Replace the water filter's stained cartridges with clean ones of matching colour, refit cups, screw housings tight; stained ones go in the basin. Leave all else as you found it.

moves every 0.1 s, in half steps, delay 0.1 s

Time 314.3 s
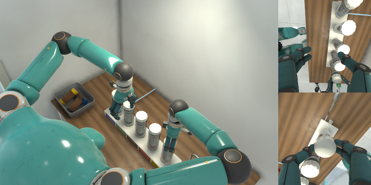C547 R546732389500600500465500406047t500469644i512532646m488532646e571651323 L494709413500600500574500567070t500544646i512457647m488457646e430649453

R497500500500590500500t500540481m500466488
R497500500500590500500
R497500500500588500500t500539483i500467489m500467489e498492501
R496500501500580500500
R496498501500568500500
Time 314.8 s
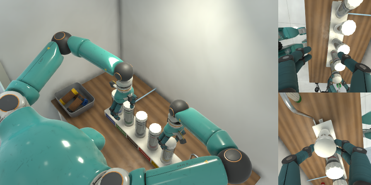C547 R546732389500600499407500464047t500468644i512532646m488532646e571650323 L494709413500600500574500567070t500544646i512457647m488457646e430649453

R497498502501554502500
R497498502501542502500i500468489
R497498502502532499500t500539483m500468489
R497498502502522499500
R497498502500516500500
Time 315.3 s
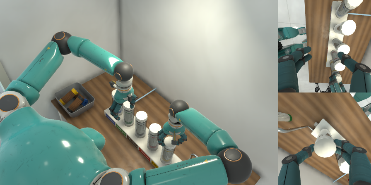C547 R546732389500600500400500509047t500468645i512532646m488532646e571649323 L494709413500600500574500567070t500544646i512457647m488457646e430649453

R498500501500496500500
hold
hold
hold
hold
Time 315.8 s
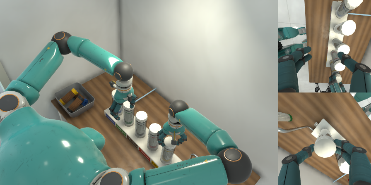C547 R546732389500600500400501507047t500468645i512532646m488532646e571650323 L494709413500600500574500567070t500544646i512457647m488457646e430649453

R498500501500508500500
R498500501500510500500
R498500501500510500500
R498500501500510500500
Rt500538484i500469490
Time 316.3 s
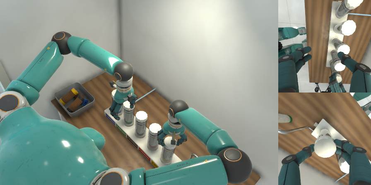C547 R546732388500600499401501510047t500468645i512531646m488532646e571650323 L494709413500600500574500567070t500544646i512457647m488457646e430649453

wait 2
Rt500521494i500484496m500483496
Rt500501500i500499500m500499500
Rt500499500i500501500m500501500
R501498502500506500500t500498500i500503500m500503500
R500498500500502500500t500498500i500504500m500504500
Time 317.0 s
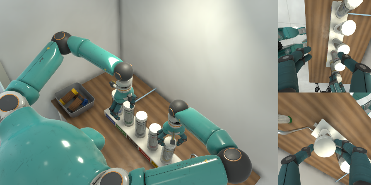C547 R546732389500600499401500512051t500465645i512533646m488534646e571649323 L494709413500600500574500567070t500544646i512457647m488457646e430649453

R500498500t500493500i500508500m500508500
R500488500t500482500i500516500m500515500
R499474498t500484500
R497454492t500490500
R494438485m500504500
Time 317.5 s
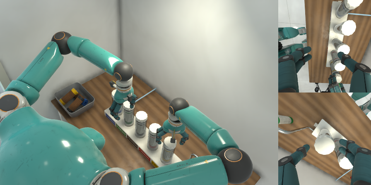C547 R546728388500600499401501513081t500449645i512548647m488548646e571648322 L494709413500600500574500567070t500544646i512457647m488457646e430649453

R486438468
R479442455
R472444441
R467444432500500500500
R468448434e488472437
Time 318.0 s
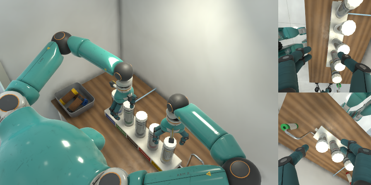C547 R540711377501600500401501513085t500448645i512550646m488550647e569641311 L494709413500600500574500567070t500544646i512457647m488457646e430649453

R472454441
R479468455
R488480474
R494492489
hold
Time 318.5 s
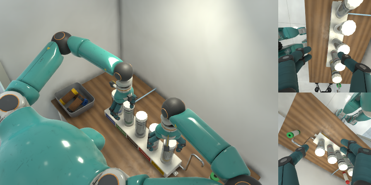C547 R534702365500600500401500513085t500448645i512550646m488550647e567637298 L494709413500600500574500567070t500544646i512457647m488457646e430649453

R500500500
hold
hold
hold
hold
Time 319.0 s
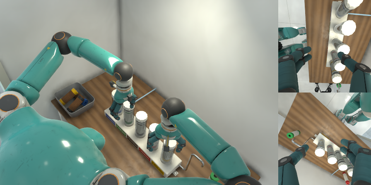C547 R534702365500600500401500513085t500448645i512550646m488550647e567637298 L494709413500600500574500567070t500544646i512457647m488457646e430649453

hold
hold
hold
hold
hold
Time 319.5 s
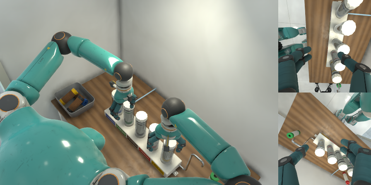C547 R534702365500600500401500513085t500448645i512550646m488550647e567637298 L494709413500600500574500567070t500544646i512457647m488457646e430649453

done
